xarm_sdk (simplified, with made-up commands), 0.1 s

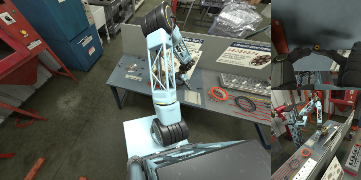R 466 -351 850, -11 -2 -99, -45 -89 6, 28, tips 0 -27 157, 30 122 160, 0 25 160, -30 125 157. Base. Camera 9 188 1614, 54 -12 -83, -22 -98 0
arm.set_servo_cartesian([465.5, -350.8, 850.1, 176.3, 4.9, -27.3])
arm.set_gripper_position(157)
arm.move_thumb(0.0, -26.6, 157.4)
arm.move_index(30.3, 121.7, 159.7)
arm.move_middle(0.0, 24.8, 159.9)
arm.move_ring(-30.3, 124.8, 157.0)
base.move(0.0, 0.0, 0.0)

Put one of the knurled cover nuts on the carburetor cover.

arm.set_servo_cartesian([464.1, -354.3, 849.0, 175.5, 8.9, -34.4])
arm.move_thumb(0.0, -26.9, 157.9)
arm.move_index(30.3, 125.2, 156.2)
arm.move_middle(0.0, 25.0, 159.9)
arm.move_ring(-30.3, 125.0, 156.8)
base.move(0.2, 0.0, 0.0)
